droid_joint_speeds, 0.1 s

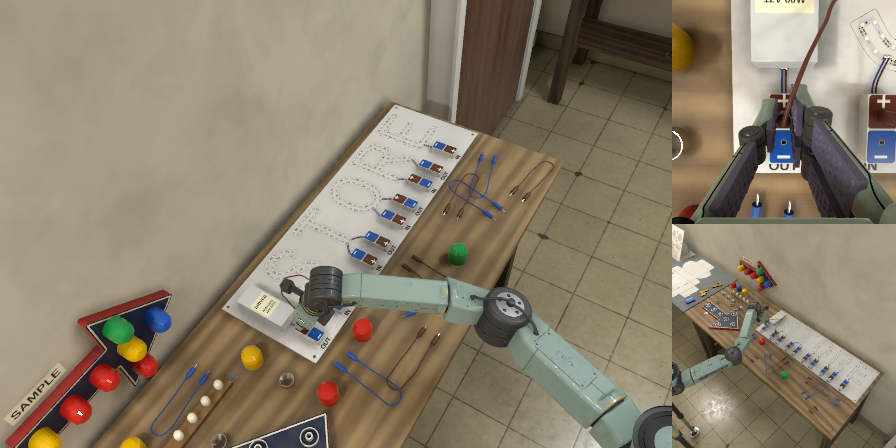R joints 9 93 -76 58 -107 84 31, 934 241 863, 37 10 -92, 28 -96 1, 10. Torso joints 568. Base. Camera 281 558 2102, 52 -36 -78, -65 -76 -8

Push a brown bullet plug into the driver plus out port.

[0.01, -0.04, -0.02, 0.02, -0.02, -0.03, 0.02, 0.95, -0.001, 0.000, 0.000, 0.00]
